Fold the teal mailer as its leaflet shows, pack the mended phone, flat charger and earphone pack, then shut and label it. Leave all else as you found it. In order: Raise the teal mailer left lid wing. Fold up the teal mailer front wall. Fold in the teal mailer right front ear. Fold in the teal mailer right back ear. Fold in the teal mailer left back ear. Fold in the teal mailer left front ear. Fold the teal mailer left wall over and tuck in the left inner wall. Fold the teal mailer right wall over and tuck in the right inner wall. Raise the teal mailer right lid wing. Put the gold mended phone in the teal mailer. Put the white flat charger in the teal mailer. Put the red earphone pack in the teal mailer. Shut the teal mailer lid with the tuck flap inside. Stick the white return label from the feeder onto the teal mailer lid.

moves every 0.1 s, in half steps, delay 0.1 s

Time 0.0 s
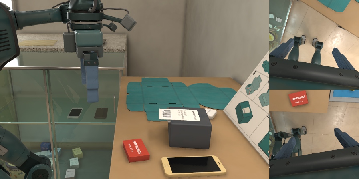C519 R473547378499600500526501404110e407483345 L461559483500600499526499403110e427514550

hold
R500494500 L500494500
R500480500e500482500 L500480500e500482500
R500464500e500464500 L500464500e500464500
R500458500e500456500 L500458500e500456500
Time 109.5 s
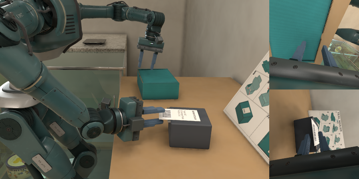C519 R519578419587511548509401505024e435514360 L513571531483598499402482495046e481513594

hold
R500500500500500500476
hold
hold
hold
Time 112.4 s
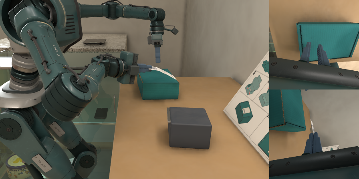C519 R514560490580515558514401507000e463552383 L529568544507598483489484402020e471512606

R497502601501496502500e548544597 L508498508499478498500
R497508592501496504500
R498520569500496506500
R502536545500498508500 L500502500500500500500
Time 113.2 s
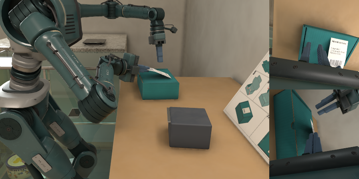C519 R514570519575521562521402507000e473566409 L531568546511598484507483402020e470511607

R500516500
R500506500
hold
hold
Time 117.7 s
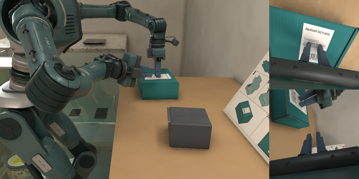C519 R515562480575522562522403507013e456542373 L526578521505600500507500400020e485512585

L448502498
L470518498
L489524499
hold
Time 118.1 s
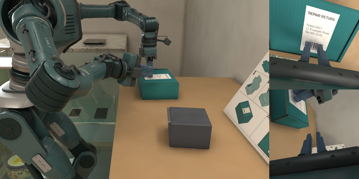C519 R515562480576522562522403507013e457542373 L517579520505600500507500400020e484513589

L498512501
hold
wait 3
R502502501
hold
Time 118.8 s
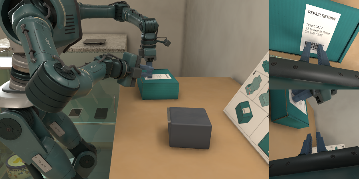C519 R515562480576522562522403507013e457542373 L517579520505600500507499400020e484513589

hold
hold
L498490501502500501540
L499466504500500500500e497478505
L503450520497500497500e487466520
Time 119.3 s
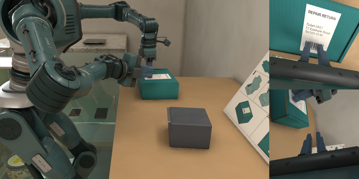C519 R515562481576522562522403507013e457542373 L516578521504600501507500400025e484513588

R498500501e506494498 L503450541496500495500e474472540
Re504492499 L504454567494500493500
L507454585491498490500
L507460593490498488500
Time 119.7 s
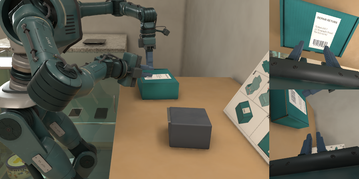C519 R515562480576522562522403507013e457541373 L518566532510599496507496400060e474506602

L509460593490500488500
L507460593491500490500
L507458592493498490500
L507458593492498488500
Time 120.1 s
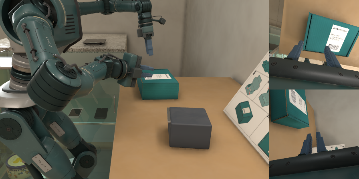C519 R515562481576522562522403507013e457541373 L519558550517598490507488401060e461506614

L507462585491500490500
L504476553495500495500
L502494516
Le498490501
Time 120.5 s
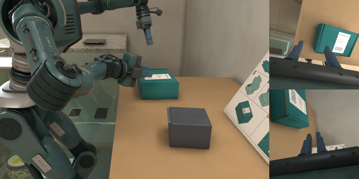C519 R515562481576522562522403507013e457541373 L520550567525596484506482402060e448507622

hold
hold
hold
L500500500
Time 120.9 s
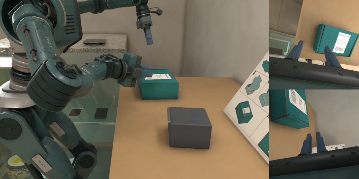C519 R515562481576522562522403507013e457541373 L520550567524596485506483402060e448505622

hold
hold
hold
hold
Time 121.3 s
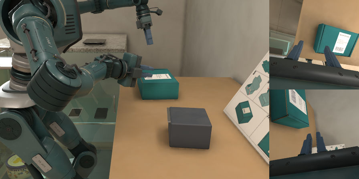C519 R515562481576522562522403507013e457541373 L520550567524596485506483402060e448505622

hold
hold
hold
hold
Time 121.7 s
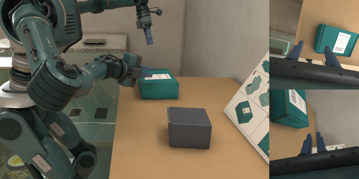C519 R515562481576522562522403507013e457541373 L520550567524596485506483402060e448505622

done
